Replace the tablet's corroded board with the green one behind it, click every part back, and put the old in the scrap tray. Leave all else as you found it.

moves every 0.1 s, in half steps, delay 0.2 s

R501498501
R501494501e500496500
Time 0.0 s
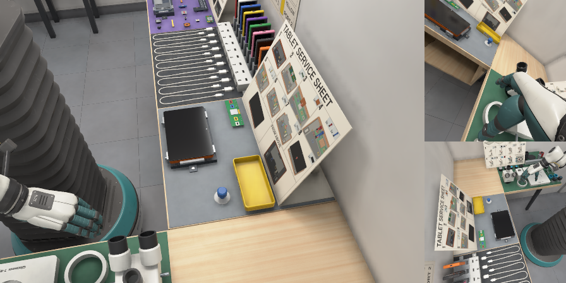C550 R420669331500600500600500507096t515488623i521606624m504606625r487607622l472604602e330580306

R500486503e500488500
R502480504e500484500
R500484503e500488500
Re500496500
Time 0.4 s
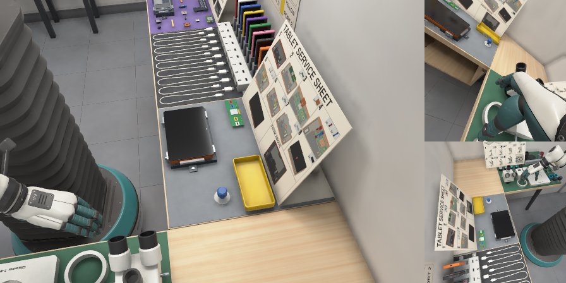C550 R420667332500600500600500507096t515488623i521606624m504606625r487607622l472604602e330579306

hold
hold
B500500502
B500498508
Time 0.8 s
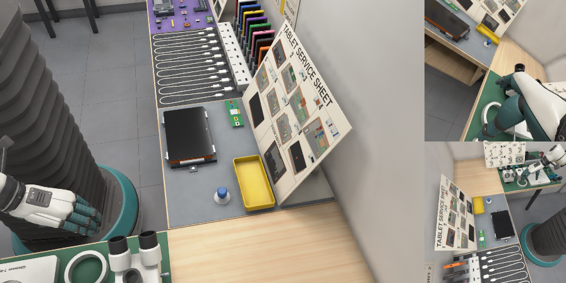C550 R419666331500600500600500507096t515488623i521606624m504606625r487607622l472604602e330577306

B499494519
B499491531
B499488541
B499485550
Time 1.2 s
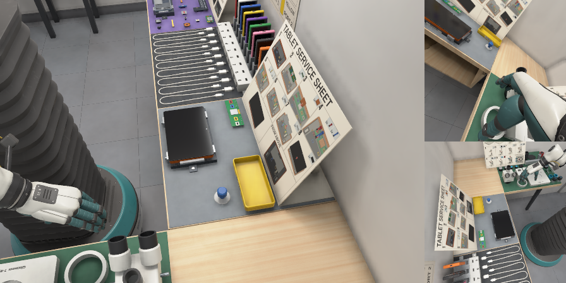C550 R423666334500600500599500511096t515488623i521606624m504606625r487607622l472604602e333577304

R503498503 B498483560
B498481566
B498479573
B499478576
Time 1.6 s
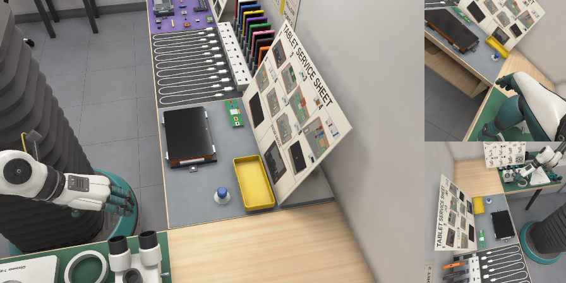C550 R437666341500600500596500526096t515488623i521606624m504606625r487607622l472604602e352577299

B499478578
B499478578
B499478578
B498479574
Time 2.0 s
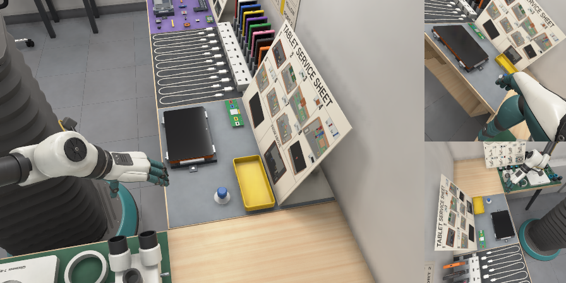C550 R455666357500600500588500548096t515488623i521606624m504606625r487607622l472604602e381577296

B498480570
B499481564
B499484555
B499487547
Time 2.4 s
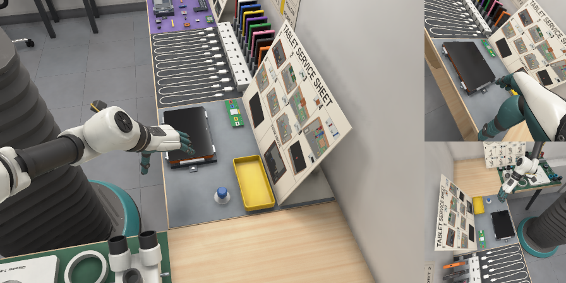C550 R468666375500600500575500566096t515488623i521606624m504606625r487607622l472604602e410577300

B499490537
B499493526
B499496514
hold
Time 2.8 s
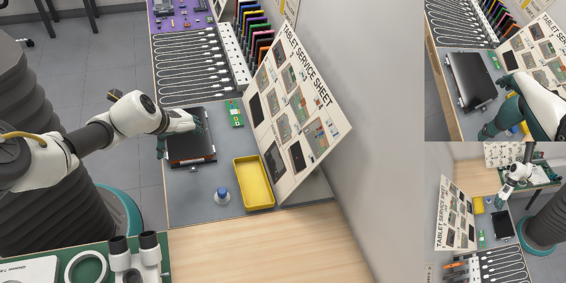C550 R474666388500600500566500575096t515488623i521606624m504606625r487607622l472604602e428577306

hold
hold
hold
hold
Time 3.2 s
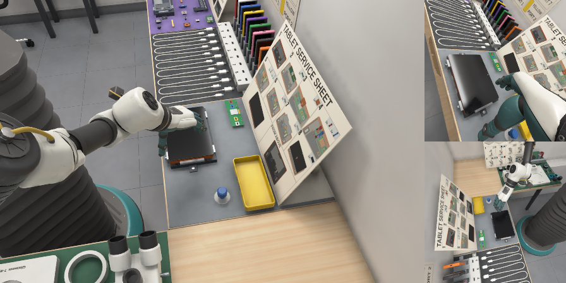C550 R474666389500600500565500576096t515488623i521606624m504606625r487607622l472604602e431577307

hold
R503496503500502497500
R510494504500506494500
R519492503498512493500
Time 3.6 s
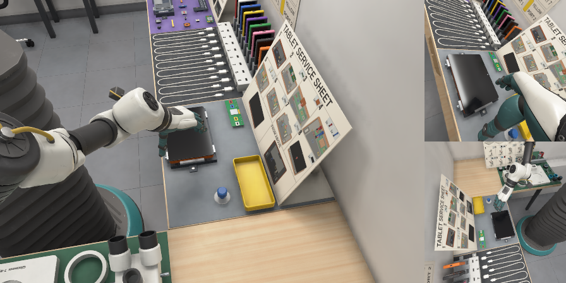C550 R475666389500600500565500576096t515488623i521606624m504606625r487607622l472604602e431577307

R527490503499518492500
R533488502499524489500
R537486503499528486500
R537484503499534486500
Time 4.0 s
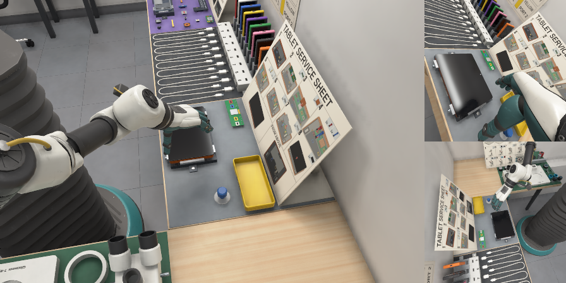C550 R480665389505600500572496569096t515488623i521606624m504606625r487607622l472604602e427582307

R536482505501538487500
R532482509502540489500
R525482514502542491500
R515484519502544494500
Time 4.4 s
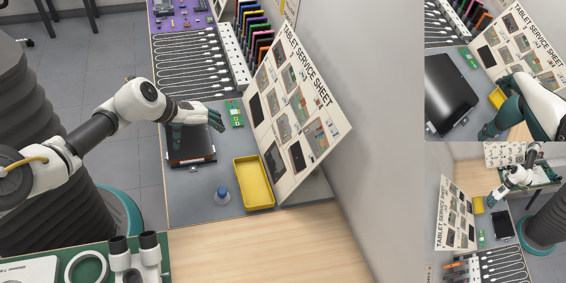C550 R487662389514599497586489549096t515488623i521606624m504606625r487607622l472604602e420596310

R507484525504544498500
R499484531503542503500
R492482536505540507500
R484484539506536508500
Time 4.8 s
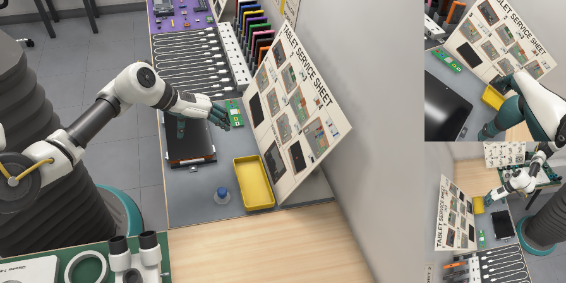C550 R490659393515599496597486521096t515488623i521606624m504606625r487607622l472604602e411614323

R478484542505532510500
R476484543505528510500
R475482540506522511500
R477484535506518511500
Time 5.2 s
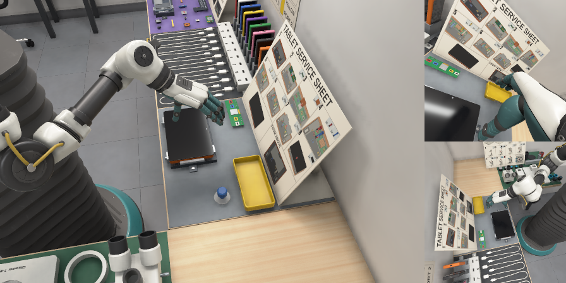C550 R487656401508600497600492495096t515488623i521606624m504606625r487607622l472604602e406627343

R481484531503514508500
R486488522502510507500
R491492513
hold
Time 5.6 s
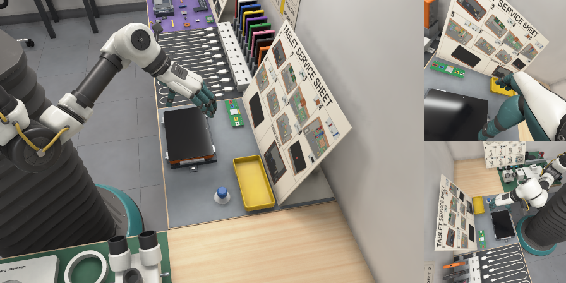C550 R482653407501600500598499483096t515488623i521606624m504606625r487607622l472604602e403631357

hold
hold
hold
hold
R497494503
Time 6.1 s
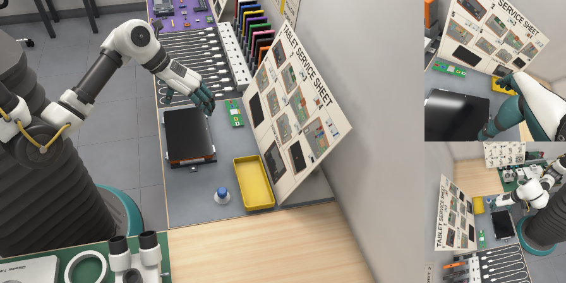C550 R482653408500600500598500482096t515488623i521606624m504606625r487607622l472604602e403632360

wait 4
Rr500497501
Ri501500500m501500500r500476499l501488505
Ri502500500m502500500r501442481l504457504
Rr502439455l507437481
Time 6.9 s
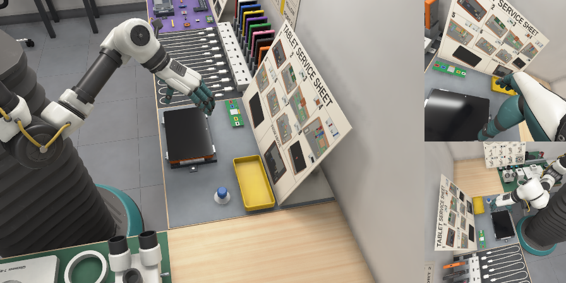C550 R482652408500600500598500482096t515488623i521606624m504606625r487606622l472604602e403632360

Ri502500500r503460449l506449455
Rl503476457
Rl500498474
Rl500501492
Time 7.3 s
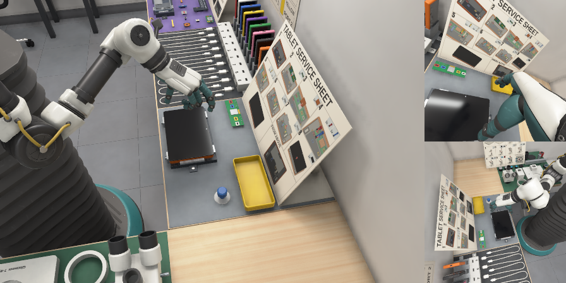C550 R482652408500600500598500482096t515488623i523605624m506606625r489541583l478541587e403632360

R500500497t500508501i500489501m500492500r500500496l500500496
R505508486t500512501i500485501m500488500
R514518469t500513501i500486500m500488500
R521528452t500512500i500489500m500488500
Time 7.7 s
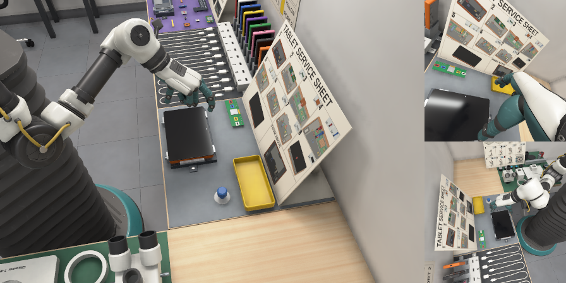C550 R482653408500600500598500482096t515489623i524603625m506605625r490540569l478539561e403632360

R529538437t500513500i500488500m500488500
R534546426t500513500i500487500m500488500
R539552417500498500500t500513500i500488500m500488500
R540554413t500511500i500495500m500488500
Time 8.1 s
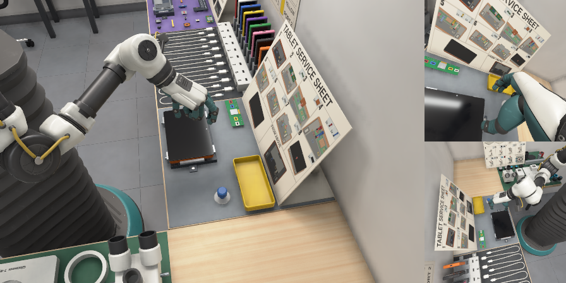C550 R486658399500600500598500482066t515505624i524585625m506589625r490540566l478539560e407627346

R540554415t500509500i500495500m500493500
R539552417t500502500i500497500m500495500
R536548423t500502500m500497500
R531542432t500504499i500497499m500496499
